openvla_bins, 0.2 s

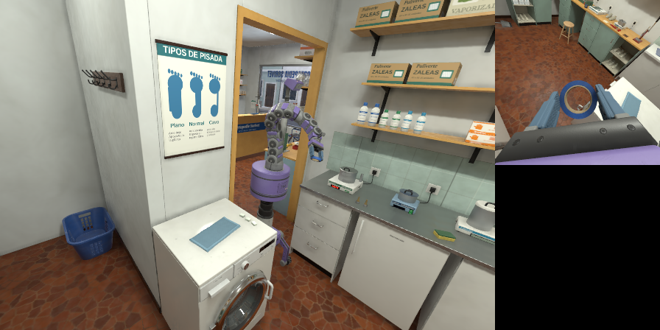R 452 -51 1350, -13 80 -58, -87 -37 -32, 66. Base. Camera 857, 7 -93 -36

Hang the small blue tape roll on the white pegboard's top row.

128 128 128 128 128 128 167 174 126 128
